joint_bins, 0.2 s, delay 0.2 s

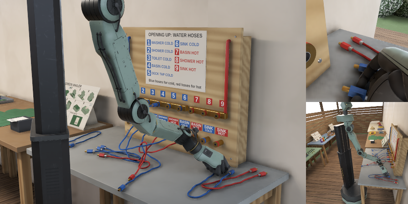R joints -32 14 53 -50 -44 122, 629 219 -1, 38 32 -87, 64 -76 0, 4, tips 22 40 128, 24 73 130, 8 53 82, -14 48 74. Torso joints 825. Base. Camera -115 -1353 683, 26 95 -20, 96 -26 -1

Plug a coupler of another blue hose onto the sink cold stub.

126 120 153 141 115 112 0 128 128 128 128 128 128 128 128 127 128 128 126 128 128 128 128
